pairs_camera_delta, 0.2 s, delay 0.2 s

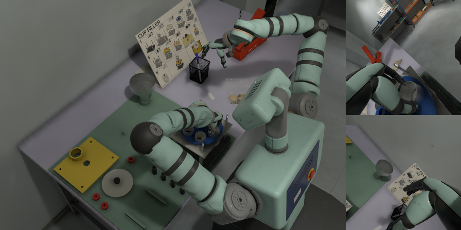R 162 -216 1329, 1 63 78, -78 -47 40, 81, tips 13 -10 103, 18 89 104, 3 90 105. L 163 56 1327, 1 63 78, -62 61 -49, 26, tips 13 -12 105, 13 -63 105, 6 -37 53. Base. Camera 1993, -1 -63 -78

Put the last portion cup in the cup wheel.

R: position x=+0 y=+0 z=+0 rotation rx=+0.0 ry=+0.0 rz=+0.0 | L: position x=+0 y=+5 z=+7 rotation rx=+0.0 ry=+0.0 rz=+0.0 grip=-15 thumb thumb_x=+1 thumb_y=-12 thumb_z=-1 index index_x=+1 index_y=+12 index_z=-2 middle middle_x=+0 middle_y=+0 middle_z=+0 | base forward=+0 left=+0 turn_left=+0.0
